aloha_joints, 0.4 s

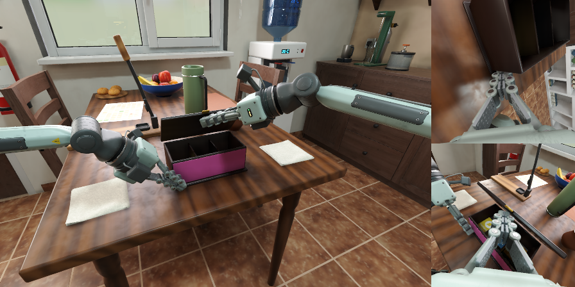R joints 91 14 -86 80 121 -35 -35, 596 240 167, 8 90 -42, 100 -8 0, 0. L joints 25 93 -33 130 -96 42 -97, 496 280 24, 53 -38 -76, 49 -60 64, 0. Torso joints 232. Camera 151 34 370, 81 34 -48, 38 -92 0
[0.441, 1.627, -0.575, 2.263, -1.669, 0.727, -1.699, 0.00, 1.581, 0.251, -1.503, 1.405, 2.115, -0.602, -0.611, 0.00, 0.232]

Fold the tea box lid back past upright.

[0.441, 1.614, -0.574, 2.257, -1.668, 0.743, -1.701, 0.00, 1.603, 0.080, -1.448, 1.121, 2.181, -0.706, -0.710, 0.00, 0.229]
